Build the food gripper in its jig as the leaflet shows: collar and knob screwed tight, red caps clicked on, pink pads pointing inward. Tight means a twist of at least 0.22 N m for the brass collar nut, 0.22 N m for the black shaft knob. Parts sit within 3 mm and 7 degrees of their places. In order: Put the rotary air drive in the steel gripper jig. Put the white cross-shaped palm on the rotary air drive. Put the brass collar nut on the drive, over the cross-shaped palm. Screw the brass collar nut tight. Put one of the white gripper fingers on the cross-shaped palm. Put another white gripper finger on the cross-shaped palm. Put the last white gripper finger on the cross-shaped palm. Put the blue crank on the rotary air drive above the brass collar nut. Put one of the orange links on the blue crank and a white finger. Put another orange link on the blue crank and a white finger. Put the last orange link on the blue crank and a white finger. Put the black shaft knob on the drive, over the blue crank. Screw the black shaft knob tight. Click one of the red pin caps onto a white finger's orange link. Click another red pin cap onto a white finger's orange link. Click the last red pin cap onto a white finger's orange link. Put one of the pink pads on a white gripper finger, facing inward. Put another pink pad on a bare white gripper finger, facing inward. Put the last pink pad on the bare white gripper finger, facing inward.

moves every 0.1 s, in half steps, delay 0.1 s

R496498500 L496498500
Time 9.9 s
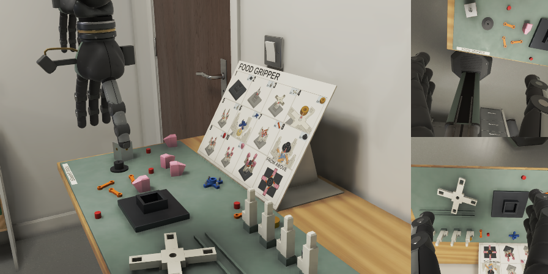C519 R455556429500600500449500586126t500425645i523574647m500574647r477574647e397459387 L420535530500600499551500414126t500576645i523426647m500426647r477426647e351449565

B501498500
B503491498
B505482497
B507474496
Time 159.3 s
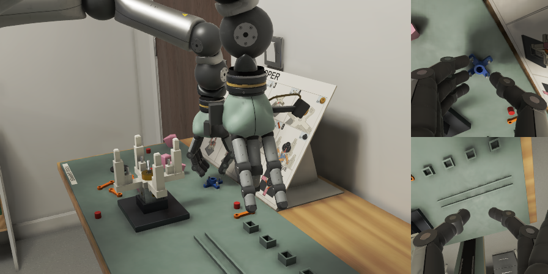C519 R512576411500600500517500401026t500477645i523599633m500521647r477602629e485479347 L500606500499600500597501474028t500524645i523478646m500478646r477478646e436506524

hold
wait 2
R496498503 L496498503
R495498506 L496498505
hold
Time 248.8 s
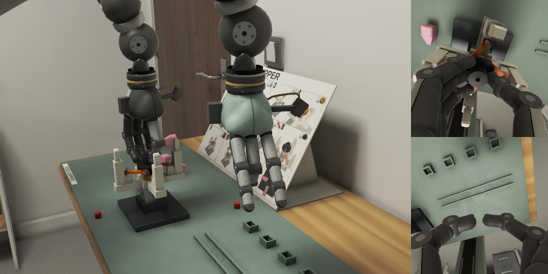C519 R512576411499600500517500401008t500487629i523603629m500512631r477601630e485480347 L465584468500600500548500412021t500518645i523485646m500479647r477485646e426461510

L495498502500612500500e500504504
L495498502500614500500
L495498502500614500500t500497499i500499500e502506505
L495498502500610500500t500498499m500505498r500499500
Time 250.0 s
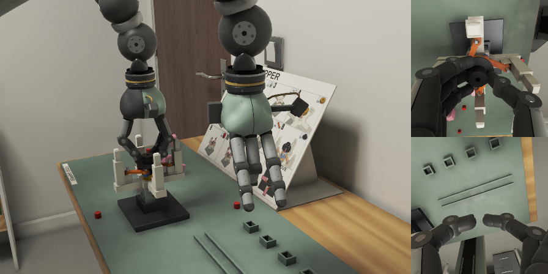C519 R512576411499600500517500401008t500487629i523603629m500512631r477601630e485480347 L465584468500600499404500472021t500518645i523485646m500479647r477486646e425457505

L497498501500502500500t500498499m500503499
L497498501500506500500t500501500i500499500m500500501r500499500
Li500498500m500499500
L499496502500498500500t500501500m500499500r500498500
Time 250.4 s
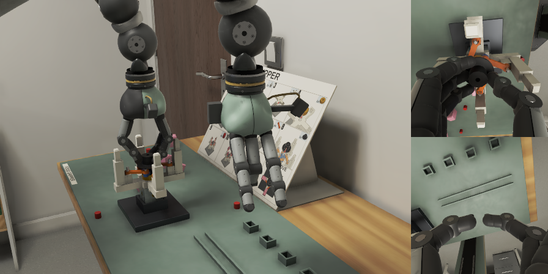C519 R512576411499600500517500401008t500487629i523603629m500512631r477601630e485480347 L465584468500600499404499474023t500519645i523485646m500478648r477486646e425457505

L499496502500482500500t500501500i500498500m500499499r500498500
L499496502499462497500t500502500i500498500m500498500r500497500
L499496502499436497500t500506500i500494500m500495500r500494500
L499498502500410500500t500508500i500493501m500495500r500492501
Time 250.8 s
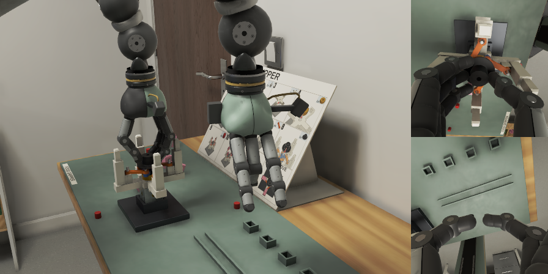C519 R512576411499600500517500401008t500487629i523603629m500512631r477601630e485480347 L465584468501600499411500454026t500521645i523483646m500477647r477483646e425457506

L497498501499394502500t500506500m500497500
L497498501500390500500t500503499m500500499e508522521
L497500501500388500500i500498500m500502500r500498500
L496500500500388500500t500499500
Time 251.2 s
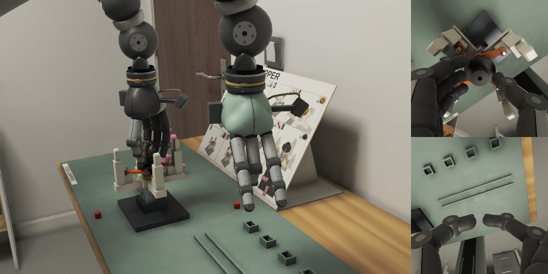C519 R512576411499600500517500401008t500487629i523603629m500512631r477601630e485480347 L465583468500600499472499404035t500527645i523477647m500474647r477477647e426462512

L495498502500390500500t500499500
L497498501500390500500m500501500e507524519
L497500501500388500500
L497500501500388500500
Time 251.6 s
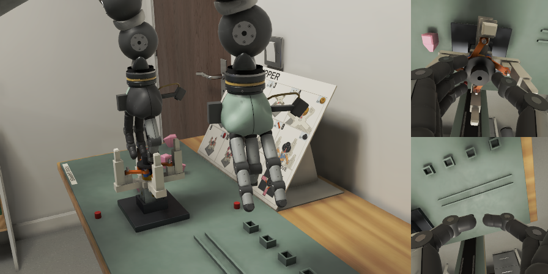C519 R512576411499600500517500401008t500487629i523603629m500512631r477601630e485480347 L465583468500600499553499415033t500526645i523476647m500475647r477476647e427467518

L497500501500388500500e506526516
L497498501500388500500
L496498500500388500500
L496498500500388500500
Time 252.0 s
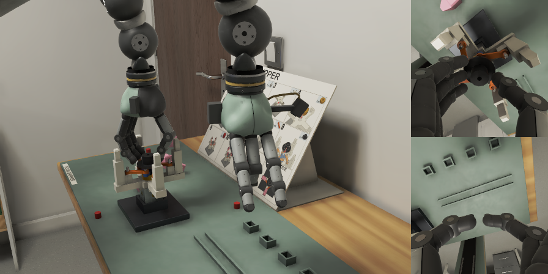C519 R512576411499600500517500401008t500487629i523603629m500512631r477601630e485480347 L465583468500600499599500485033t500526645i523476647m500475647r477476647e428473522

L497498501500388500500e506522510
L497500501500388500500
L497500501500390500500
L497500501500388500500
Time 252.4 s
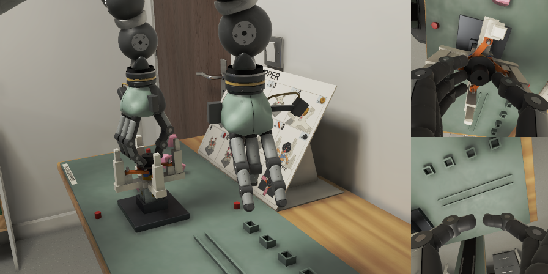C519 R512576411499600500517500401008t500487629i523603629m500512631r477601630e485480347 L465584468500600499576501565033t500526645i523476647m500475647r477476647e429478525

L497498501500388500500e504522506
L496498500500388500500
L496498500500388500500e503508499
L497498501500388500500e502498496
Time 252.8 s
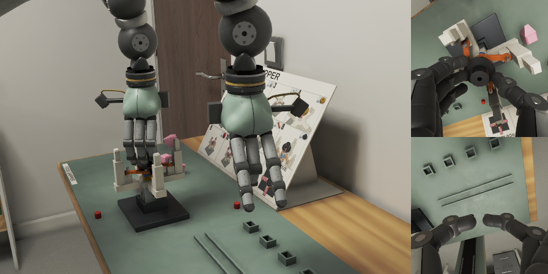C519 R512576411499600500517500401008t500487629i523603629m500512631r477601630e485480347 L465583468500600499501501600033t500526645i523476647m500475647r477476647e430484527

L497500501500388500500
L497500501500388500500e502500496
L497500501500390500500e500494496
L497500501500388500500
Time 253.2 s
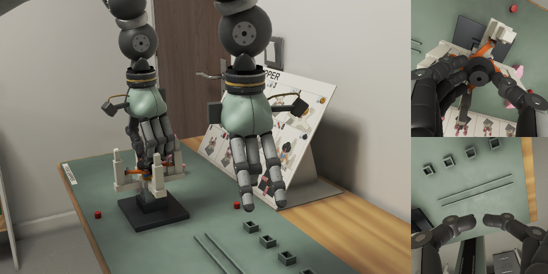C519 R512576411499600500517500401008t500487629i523603629m500512631r477601630e485480347 L465584468500600499426500567033t500526645i523476647m500475647r477476647e430484527

L496500500500398500500t500496500i500503500m500504500r500504500
L493502501500424500500t500495500i500505500m500506500r500505500e503514504
L493502501501450498500t500495500r500505500
L496500500501474498500t500495500i500505500m500502500r500505500
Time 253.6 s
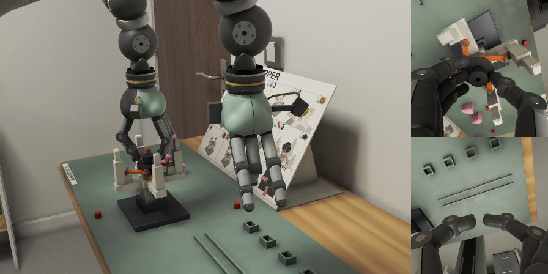C519 R512576411499600500517500401008t500487629i523603629m500512631r477601630e485480347 L465584468500600499400500506027t500523645i523479647m500478647r477479647e430487528

Lt500499500i500501500m500502499r500501500
L496500503500502500500t500493498i500503499m500506498r500503499
L496500503500518500500t500487495i500506498m500510497r500506498
L496498503500540500500t500489495i500505498m500509497r500505498
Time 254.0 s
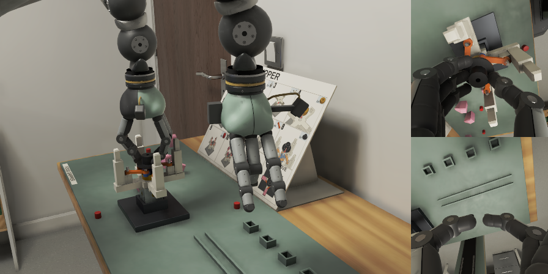C519 R512576411499600500517500401008t500487629i523603629m500512631r477601630e485480347 L465584468500600500400500501023t500520645i523482646m500478647r477482646e430487528

L496498503500564500500t500489496i500505499m500511498r500505499
L498498504500590500500m500512497e498482495
L499498502500608500500r500503500
L499498502500612500500t500494498i500500501m500511497r500501500e497478492
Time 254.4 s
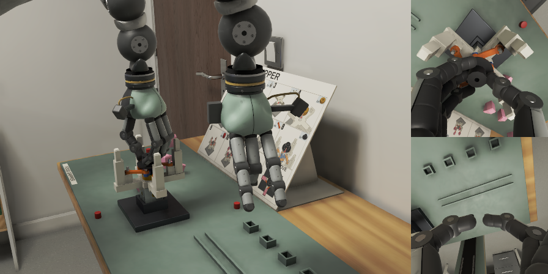C519 R512576411499600500517500401008t500487629i523603629m500512631r477601630e485480347 L465584468500600500416500555021t500517643i523487645m500478647r477488645e430485528

L499498502499612502500t500493498i500499500m500512497
L500498500499612502500t500492498i500501500m500513497r500501500e498476486
L498498499500612500500t500491497
L498498499500614500500e499476484
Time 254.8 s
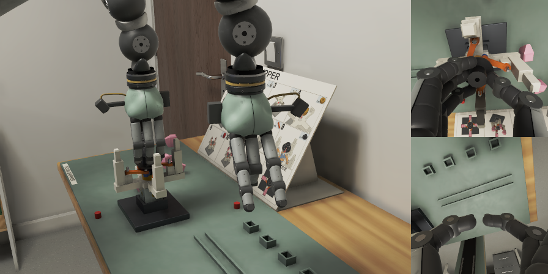C519 R512576411499600500517500401008t500487629i523603629m500512631r477601630e485480347 L465584469500600499486501599020t500517644i523488645m500479648r477489645e429480525

L498500499500614500500
L498500499500612500500t500493498m500510497r500499500e498474481
L498498499500610500500t500495498i500499500m500509497r500498500
L498500499500612500500t500496499i500498500
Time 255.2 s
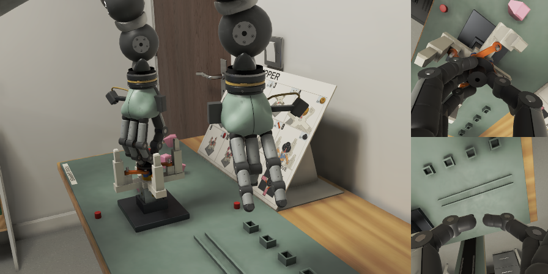C519 R512576411499600500517500401008t500487629i523603629m500512631r477601630e485480347 L466584468500600499565500576020t500517644i523489645m500479648r477489645e428474522

L498500499500614500500t500497500i500498501r500498501e499478479
L498498499498614499500t500496499
L496498498500612500500t500494498e496474476
L496498500500612500500t500494498
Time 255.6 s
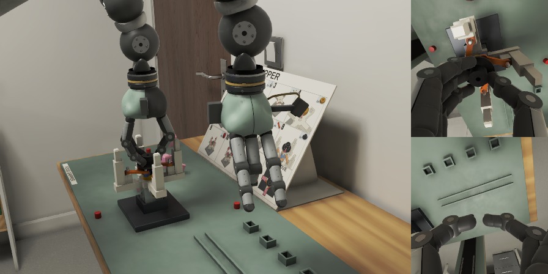C519 R512576411499600500517500401008t500487629i523603629m500512631r477601630e485480347 L466584468500600499600500500021t500518645i523486646m500480647r477487646e428469518

L498498499500614500500t500495499e497474474
L498498499498614499500t500496499i500499500m500507498r500499500
L496498500499612497500t500497499
L496498500501612498500t500498499m500507498e497488483
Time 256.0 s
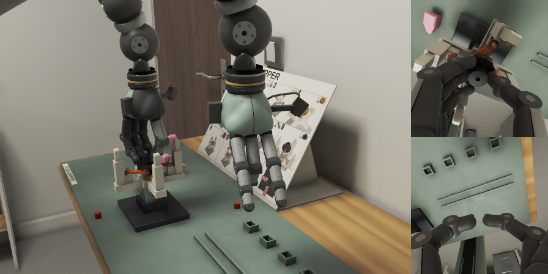C519 R512576411499600500517500401008t500487629i523603629m500512631r477601630e485480347 L465584468500600499565499424021t500518645i523486646m500479647r477487646e427463512

L496498500500612500500i500499500r500499500
R497498501 L496498500500612500500e501500498
L497498501500612500500t500497499
L496500500500612500500t500495499i500501500m500508498r500501500e503504504
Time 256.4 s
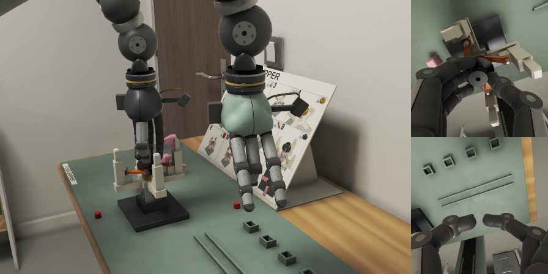C519 R512576411499600500517500401008t500487629i523603629m500512631r477601630e485480347 L465584467500600499486499401021t500519645i523485646m500480647r477486646e426461509

L496500500500612500500t500494498
L495500502500612500500
L496498503500598500500
L497498501500578500500t500496499
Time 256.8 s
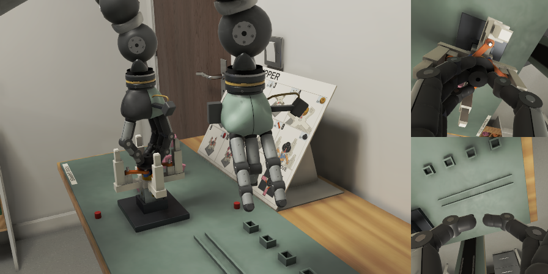C519 R512576411499600500517500401008t500487629i523603629m500512631r477601630e485480347 L465585468500600500417500444021t500518645i523486646m500480647r477486646e426459507

L497500501498548499500t500497499i500499500m500507498r500499500
L497498501498522499500t500498499
hold
L497500501
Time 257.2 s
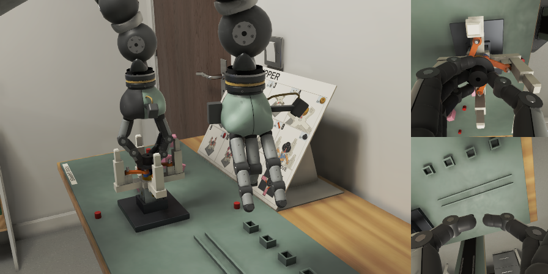C519 R512576411499600500517500401008t500487629i523603629m500512631r477601630e485480347 L465584468500600499404500472021t500519645i523485646m500480647r477486646e425457505

hold
hold
L496498500500502500500t500498500m500505499
L497498501500506500500t500499500m500502500
L497498501500502500500t500501500m500499500
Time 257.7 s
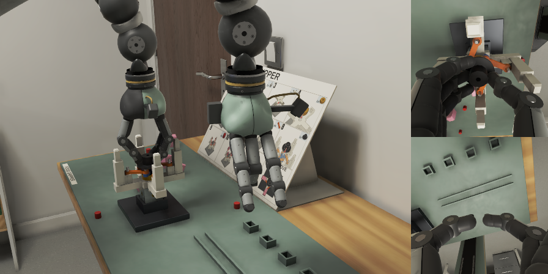C519 R512576411499600500517500401008t500487629i523603629m500512631r477601630e485480347 L465584468500600499404500473022t500519645i523485646m500480647r477486646e425457505

L497496501500492500500i500499500r500499500
L499496502500472500500t500501500i500498500m500499500r500498500
L499496502500450500500t500501500m500499500
L499496502500422500500t500504500i500496500m500497500r500496500
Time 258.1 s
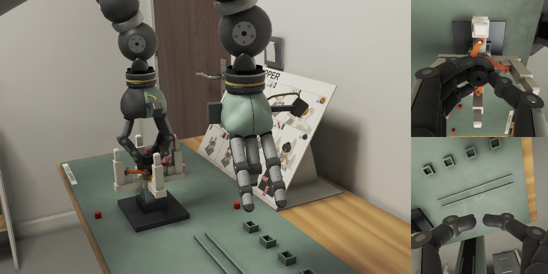C519 R512576411499600500517500401008t500487629i523603629m500512631r477601630e485480347 L465584468500600499409499460024t500520645i523484646m500478647r477485646e425457506

L499498502500400500500t500507499i500493500m500495499r500492500
L497498501500388500500t500507499i500493500m500497499
L497500501500388500500t500504500r500494501
L497500501500388500500t500501500i500497501
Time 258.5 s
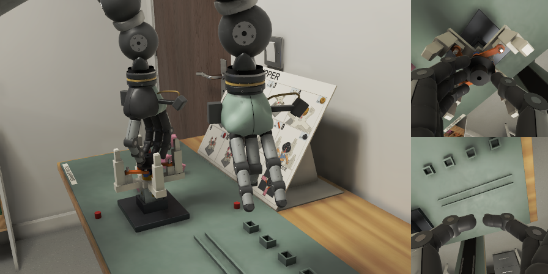C519 R512576411499600500517500401008t500487629i523603629m500512631r477601630e485480347 L465584468500600499462499408034t500526645i523478646m500475647r477478646e426462512

L496498500500388500500m500501500e507524519
L496498500500388500500
L497498501500388500500
L497500501500386500500
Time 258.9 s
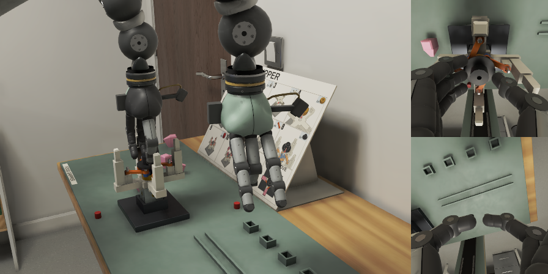C519 R512576411499600500517500401008t500487629i523603629m500512631r477601630e485480347 L465584468500600499544499410033t500527645i523476647m500475647r477476647e427467517

L497500501500388500500e507524512
L497500501500388500500
L497498501500388500500
L496498500502388501500
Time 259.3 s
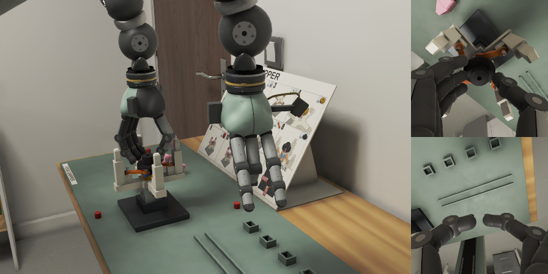C519 R512576411499600500517500401008t500487629i523603629m500512631r477601630e485480347 L465584468500600499597500475033t500527645i523476647m500476647r477476647e428473522

L497498501502388501500e506524510
L497500501500388500500
L497500501500390500500
L496500500500386500500e505524509
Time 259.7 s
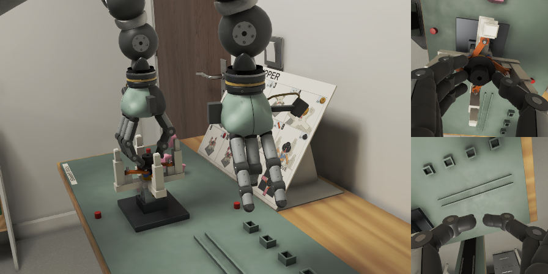C519 R512576411499600500517500401008t500487629i523603629m500512631r477601630e485480347 L465584468500600499583501556033t500527645i523476647m500476647r477476647e429479525

L497498501500388500500
L497498501500390500500
L497498501500388500500e503518504
L497498501501386498500e501500498
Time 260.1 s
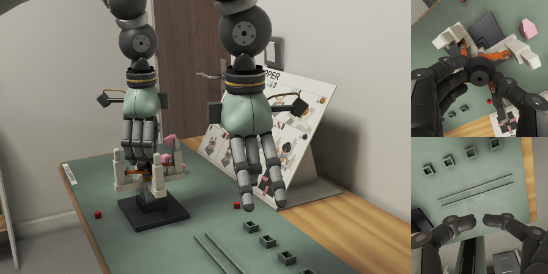C519 R512576411499600500517500401008t500487629i523603629m500512631r477601630e485480347 L465584468500600499512501599033t500527645i523476647m500476647r477476647e430484527

L496500500500388500500e501500498
L496500500500390500500e502504501
L497498501500390500500e501498498
L497500501500390500500
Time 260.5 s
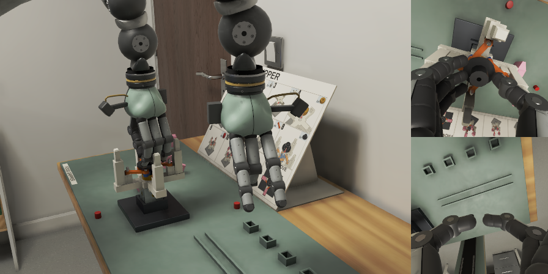C519 R512576411499600500517500401008t500487629i523603629m500512631r477601630e485480347 L465584468500600499433500575033t500527645i523476647m500476647r477476647e430484527

L497502501500390500500t500499500i500502500m500502500r500502500e504522506
L495502502500412500500t500496500i500506500m500505500r500506500e501516507
L493500501500436500500e498492499
L494500499500462500500t500496500i500506500m500505500r500506500e499484493
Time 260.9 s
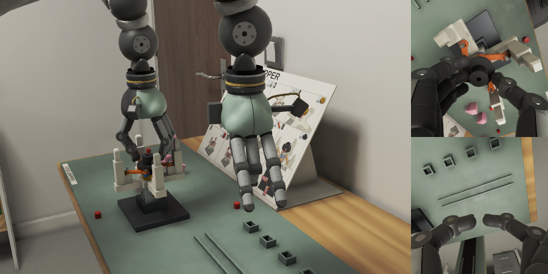C519 R512576411499600500517500401008t500487629i523603629m500512631r477601630e485480347 L465584468500600499401500511029t500525645i523479647m500478647r477479647e430487528

L496500500501484498500t500496501m500500499
L496500500501498498500t500496501i500503500m500500499
L496498503500508500500t500495500
L496500503500528500500t500496498i500503499m500505499r500503499
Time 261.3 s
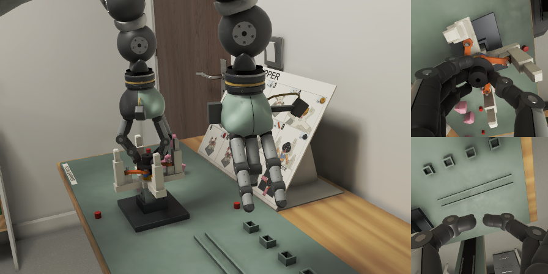C519 R512576411499600500517500401008t500487629i523603629m500512631r477601630e485480347 L465585468500600500400500500026t500521645i523483647m500477646r477483647e430485527

L496500503500552500500t500490496i500506498m500509499r500506498
L497500501500580500500t500480490i500512495m500515496r500512495e499482493
L497500501500602500500t500472484i500516493m500520493r500516493
L498502504500612500500t500474486i500512495r500512495e497476488
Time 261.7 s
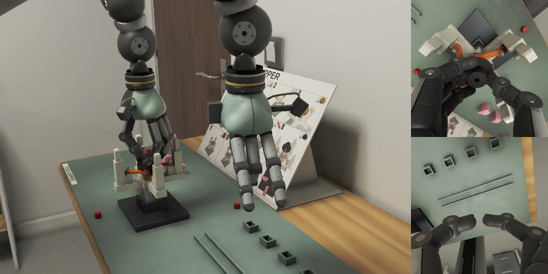C519 R512576411499600500517500401008t500487629i523603629m500512631r477601630e485480347 L465585468500600500411500546020t500516643i523491644m500478647r477491644e430482526

L498502504499614502500t500476487i500508497m500524492r500509497
L498504504499612502500t500479489m500527491
L501504503500616500500i500503500m500530490e500478482
L499506502502614501500
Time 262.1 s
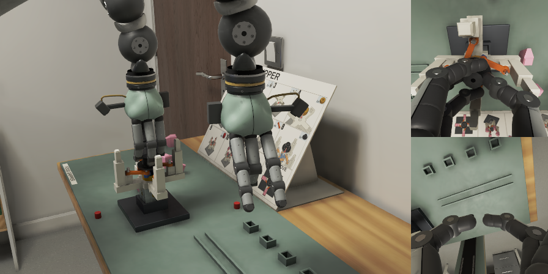C519 R512576411499600500517500401008t500487629i523603629m500512631r477601630e485480347 L465585469501600498478502597018t500511642i523501640m500475647r477502640e429478525

L497506501502612501500
L497508501502612501500e504478473
L497510501503614499500e505476467
L497510501504614497500e505480467
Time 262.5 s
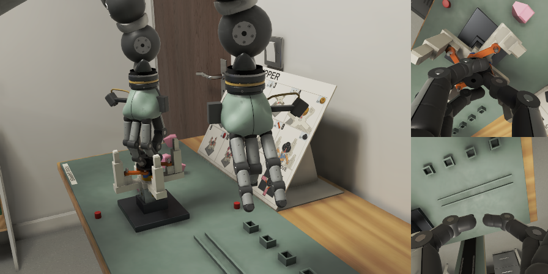C519 R512576411499600500517500401008t500487629i523603629m500512631r477601630e485480347 L466585469500600498559502580019t500511642i523503640m500475647r477502640e428472521

L498512499503614499500e505482467
L499512497503612499500e505484465
L500512496502610496500e505484467
L499514497502590496500m500528491r500501500e504490473
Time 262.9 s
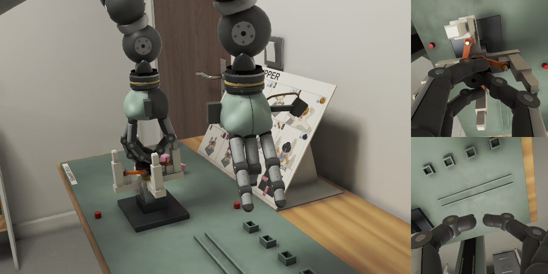C519 R512576411499600500517500401008t500487629i523603629m500512631r477601630e485480347 L466585468499600499600501507019t500511642i523503640m500475646r477502640e428466514

L498514499500564496500t500476486m500527492e504496482
L497514501499536497500
hold
hold
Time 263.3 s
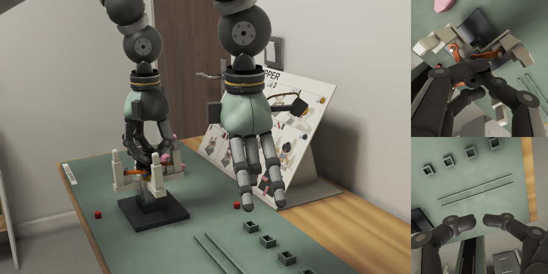C519 R512576411499600500517500401008t500487629i523603629m500512631r477601630e485480347 L466585467498600500594502467019t500510642i523503640m500474646r477503640e427463510

hold
L497514501498518495500
L497514501498542495500e506512505
L495514497497568496500e506512505
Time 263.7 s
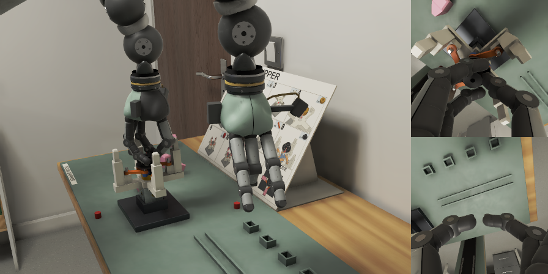C519 R512576411499600500517500401008t500487629i523603629m500512631r477601630e485480347 L467585467498600500590501457019t500510642i523503640m500474646r477503640e427463509

L495514497497586496500e504504497
L493514497497594496500e503508504
L491514496497590496500e504510506
L492512498497574496500
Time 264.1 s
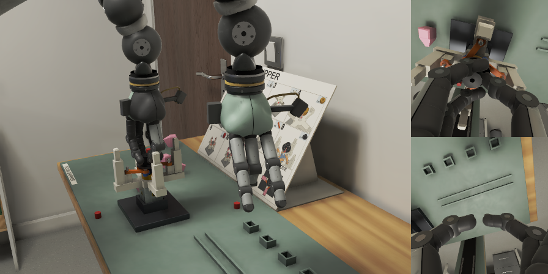C519 R512576411499600500517500401008t500487629i523603629m500512631r477601630e485480347 L466585466499600501547501412019t500510641i523503640m500473646r477503640e428462508

L493512501496554498500
L496512500495530497500
hold
hold
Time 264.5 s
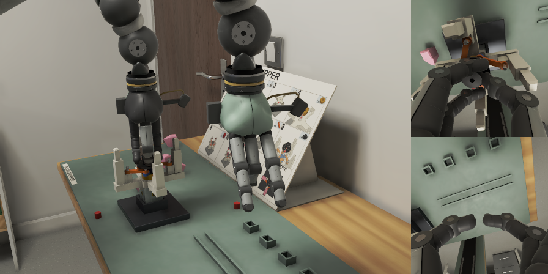C519 R512576411499600500517500401008t500487629i523603629m500512631r477601630e485480347 L465585466500600501515501401018t500509641i523503640m500473646r477503640e427461506

L497512501496516500500e508520521
L496512500496536500500e508522521
L496512500496556500500
L495512502496572500500e502508510
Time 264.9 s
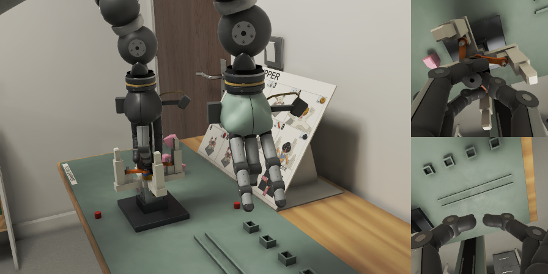C519 R512576411499600500517500401008t500487629i523603629m500512631r477601630e485480347 L465585466500600501497501400018t500509641i523503640m500473646r477503640e427462508

L495512502496578500500e504512515
L494512504496578500500
L494512504495564502500
L495512502495548502500
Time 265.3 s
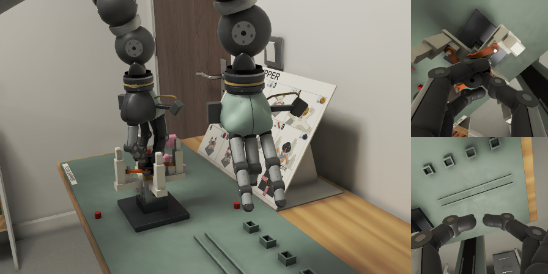C519 R512576411499600500517500401008t500487629i523603629m500512631r477601630e485480347 L464585467501600501444502417018t500509641i523503640m500473646r477503640e427461507

L495512502495524502500
hold
hold
L497504501496504503500t500483491i500501500m500520496
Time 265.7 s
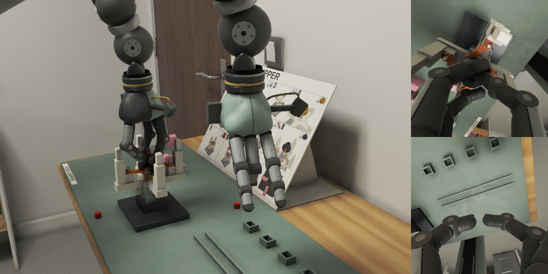C519 R512576411499600500517500401008t500487629i523603629m500512631r477601630e485480347 L464585467501600501432501427018t500509641i523503640m500473646r477503640e426460507

L496498503496506503500t500494497i500501500m500508499
L500496504496502503500t500501500i500499500m500501500
L502494505497492501500m500500499r500499500
L502494505497474501500t500500499i500498500m500499499r500498500
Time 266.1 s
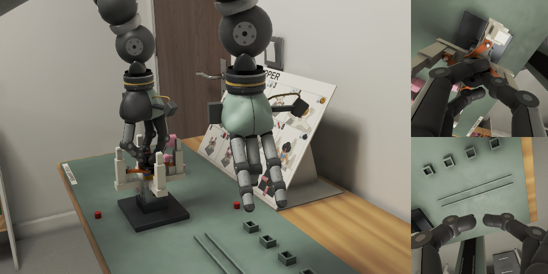C519 R512576411499600500517500401008t500487629i523603629m500512631r477601630e485480347 L464585467500600500431500428021t500511642i523503640m500472647r477503640e426459507

L501494507497458501500t500500499i500498500
L502494505500434500500t500502499i500496500m500497500r500496500
L501494503500414500500t500507500i500488503m500494500r500488503
L499496502500406500500t500512501i500478505m500494500r500479505e505518518
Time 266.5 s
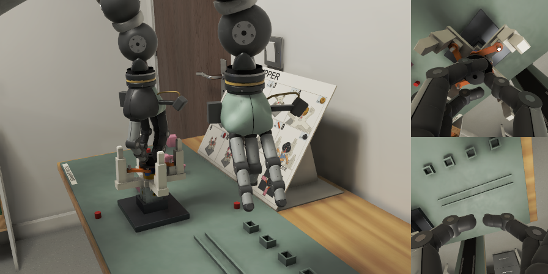C519 R512576411499600500517500401008t500487629i523603629m500512631r477601630e485480347 L465584468500600499464499407027t500515643i523501640m500470646r477500640e426461511

L496500503500406500500t500513502i500473506m500496500r500480506
L497500501500404500500t500512502i500482504m500499500r500484504
L496500500500406500500t500507501i500492502m500501500
L496500500500406500500t500501501m500502500r500495501
